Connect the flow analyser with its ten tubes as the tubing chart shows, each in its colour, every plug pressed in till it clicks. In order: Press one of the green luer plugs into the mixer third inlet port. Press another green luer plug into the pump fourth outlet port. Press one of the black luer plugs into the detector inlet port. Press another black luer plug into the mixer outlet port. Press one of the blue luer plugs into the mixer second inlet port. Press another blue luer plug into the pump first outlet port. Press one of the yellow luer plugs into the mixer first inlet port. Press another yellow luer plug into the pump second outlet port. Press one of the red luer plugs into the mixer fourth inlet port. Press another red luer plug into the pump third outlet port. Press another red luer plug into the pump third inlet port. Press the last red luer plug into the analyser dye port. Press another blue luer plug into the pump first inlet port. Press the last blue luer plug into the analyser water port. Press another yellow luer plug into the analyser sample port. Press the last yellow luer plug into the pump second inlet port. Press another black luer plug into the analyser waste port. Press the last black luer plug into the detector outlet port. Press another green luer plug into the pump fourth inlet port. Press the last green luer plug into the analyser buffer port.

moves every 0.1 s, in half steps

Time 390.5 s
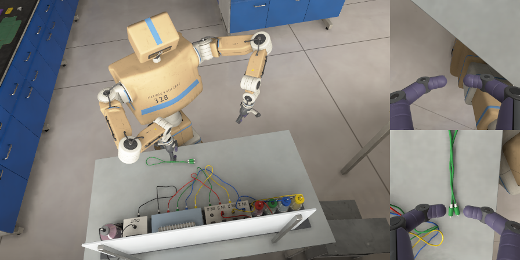C556 R451806414514599500506500600022t500480630i500519630e418716372 L547787459489599508436500423021t500519630i500481631e565690499

B510495569
B509495565
B508496557
B507498544
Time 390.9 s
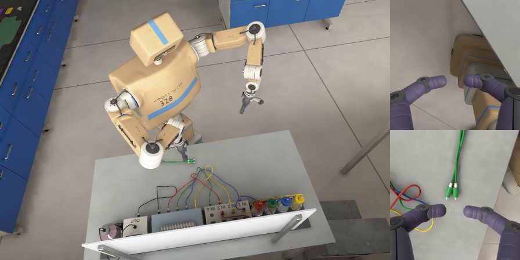C556 R465806414513599502486500599022t500480630i500519630e441716366 L551787476488599506452499412021t500519630i500481631e560690519

B505498530
B502499514
hold
hold
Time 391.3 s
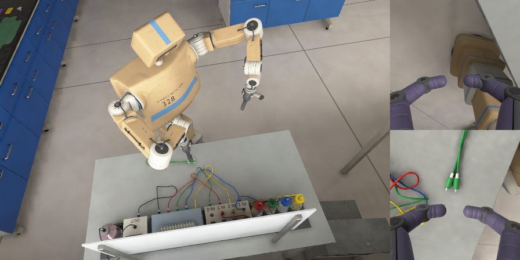C556 R469806414513599503481500598022t500480630i500519630e448716366 L551787481488599505457500410021t500519630i500481631e559690525

hold
hold
R498524506500502500500
R498552512500504500500
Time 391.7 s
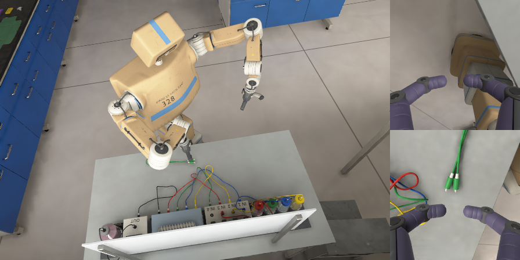C556 R469808415513599503481500598022t500480630i500519630e448718366 L551787481488599506457500410021t500519630i500481631e559690525

R496566515500504500500
R496568515500504497500
R497554510500504497500
R497538508
